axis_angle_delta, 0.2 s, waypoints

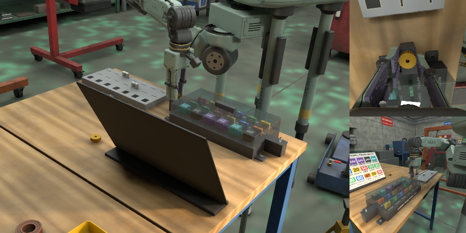R 475 119 928, 0 -1 -100, -97 -26 0, 28. Base. Camera 1104 1175 1487, -45 -76 -47, -87 49 5

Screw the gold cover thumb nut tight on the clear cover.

position: 0.1 -0.1 0.0; gripper: 4.3
base: 0.0 0.0 0.0
